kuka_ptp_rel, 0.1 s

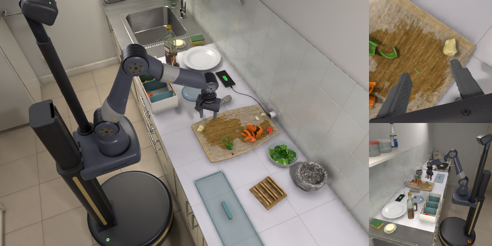R joints 11 35 81 0 64 -60, 527 -91 156, 0 0 -100, -76 65 0, 55. Torso joints 580. Base. Camera 118 -925 1226, 21 60 -77, 93 -37 -4

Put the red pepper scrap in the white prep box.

PTP_REL {A1 2.87, A2 1.96, A3 -3.17, A4 0.17, A5 1.39, A6 -1.06}
